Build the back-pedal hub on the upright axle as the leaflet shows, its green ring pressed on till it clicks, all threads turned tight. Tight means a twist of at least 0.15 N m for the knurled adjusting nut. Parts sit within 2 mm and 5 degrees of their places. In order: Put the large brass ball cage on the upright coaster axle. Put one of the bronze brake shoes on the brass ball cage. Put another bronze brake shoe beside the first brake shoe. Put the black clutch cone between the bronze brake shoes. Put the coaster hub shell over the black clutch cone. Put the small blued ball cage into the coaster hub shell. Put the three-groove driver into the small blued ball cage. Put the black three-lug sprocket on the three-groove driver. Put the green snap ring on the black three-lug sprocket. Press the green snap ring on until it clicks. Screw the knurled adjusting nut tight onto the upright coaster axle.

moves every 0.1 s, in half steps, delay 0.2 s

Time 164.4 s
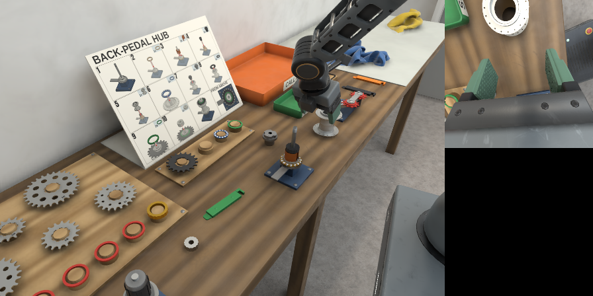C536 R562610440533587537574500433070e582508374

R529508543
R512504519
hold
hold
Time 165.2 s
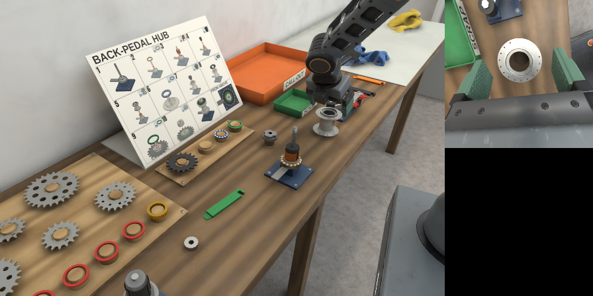C536 R574613456534587537574500433086e585512383

R506536511
R503534503
R500522500
hold
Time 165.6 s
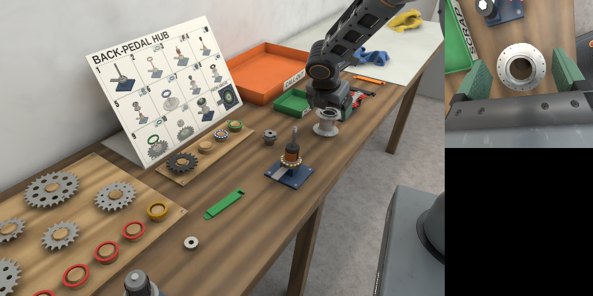C536 R574618458534587537574500433086e584515386

hold
R502498499500500500473
hold
R500500500
hold
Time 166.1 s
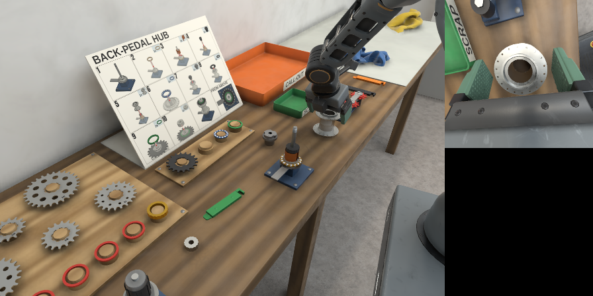C536 R574621458534587537574500433086e583516388

hold
hold
R500496500
R500476500
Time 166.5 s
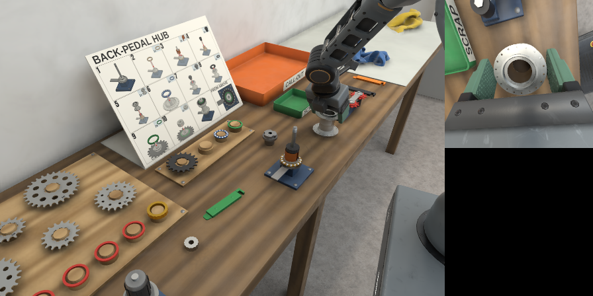C536 R575621458534587537574500433071e583516388

R497450497
R489424487
R479406473
R467404456
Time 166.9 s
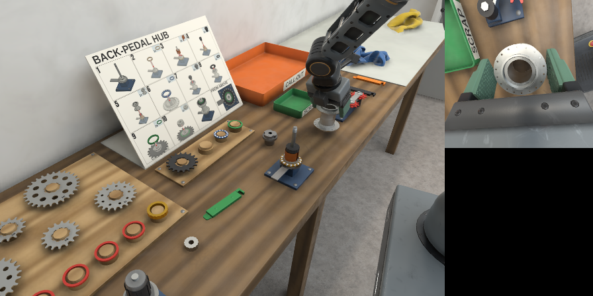C536 R574616458534587537574500433071e584514385

R458412442
R451424432
R445434427
R441442420
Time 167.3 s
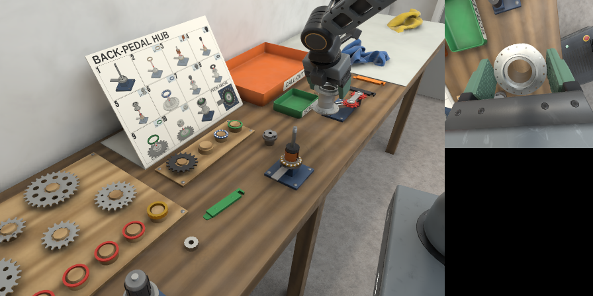C536 R567595448533587537574500433071e587506372

R438450417
R436462413
R436474411
R436492413
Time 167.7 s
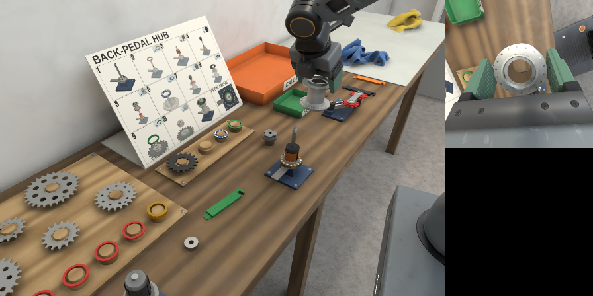C536 R555584431533587537574500433071e590502360

R441512420
R459546446
R481572473
R496576493
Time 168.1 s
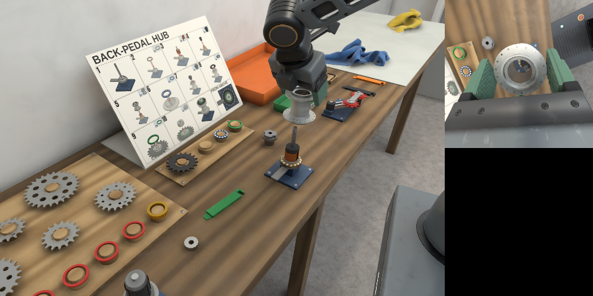C536 R542584414533587537574500433071e589501354

R499562498
R501534497
hold
hold
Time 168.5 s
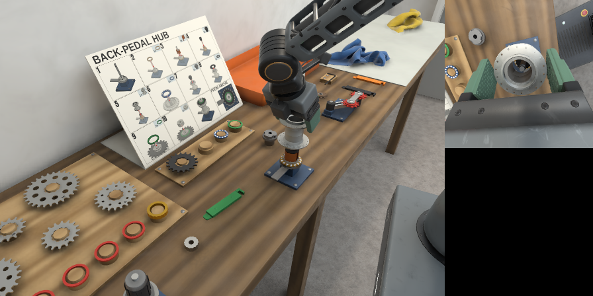C536 R541599412533587537574500433071e582503358

R500498500
hold
R499504498
R499510496
R499522496
